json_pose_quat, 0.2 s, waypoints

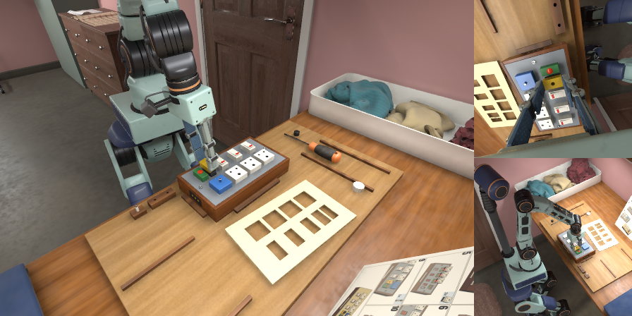R 347 -2 893, 4 13 -99, -99 -13 -6, 39. Base. Camera 802 -225 1278, -65 45 -61, 58 82 -1
{"arm": {"position": [0.347, -0.002, 0.893], "rotation": [0.062, -0.750, 0.658, 0.025], "gripper": 0.039}, "base": [0.000, 0.000, 0.000]}

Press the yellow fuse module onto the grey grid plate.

{"arm": {"position": [0.346, -0.003, 0.892], "rotation": [0.053, -0.751, 0.658, 0.023], "gripper": 0.030}}
